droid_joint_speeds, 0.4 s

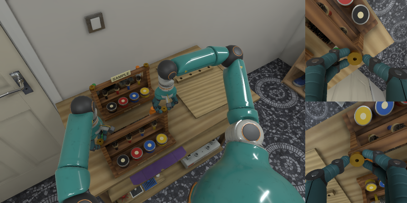R joints 131 91 -78 120 -66 96 -160, 421 -258 185, 0 0 -100, 78 63 0, 22, tips 0 -20 146, 12 19 147, -12 20 147. L joints 141 39 -95 67 -61 90 162, 573 16 183, -1 0 -100, -28 96 0, 23, tips 0 20 145, 12 -19 147, -12 -20 146. Torso joints 364. Base. Camera 198 233 924, 31 -53 -79, -87 -49 -1

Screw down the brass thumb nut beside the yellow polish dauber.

[0.08, 0.00, -0.12, 0.00, 0.00, -0.04, 0.69, 0.98, 0.000, 0.026, -0.011, 0.000, -0.017, -0.006, 0.000, -0.022, -0.010, -0.06, 0.00, 0.09, 0.00, -0.08, 0.04, -0.71, 0.98, 0.000, -0.045, -0.020, 0.000, 0.033, -0.014, 0.000, 0.034, -0.013, 0.004, 0.000, 0.000, 0.000]
